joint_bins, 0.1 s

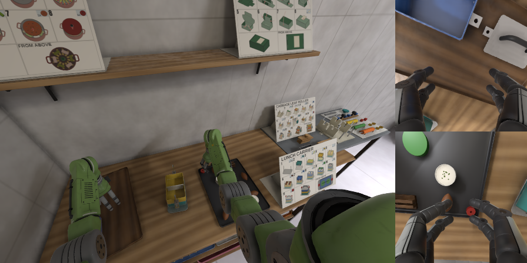R joints 9 29 15 54 138 123 33, 609 -278 935, 0 1 -100, -11 99 1, 32, tips 18 -24 147, 18 24 147, -18 24 147, -18 -24 147. L joints 10 18 37 44 138 123 -21, 594 283 951, 0 0 -100, 86 52 0, 105, tips 18 61 147, 18 -60 147, -18 -61 147, -18 61 147. Torso joints 833. Base. Camera 116 -28 1689, 72 -25 -65, -32 -95 0

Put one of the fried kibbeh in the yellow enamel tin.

131 133 124 124 131 123 139 66 128 128 128 128 128 128 128 128 128 128 128 128 128 128 128 128 128 128 128 213 128 128 128 128 128 128 128 128 128 128 128 128 128 128 128 128
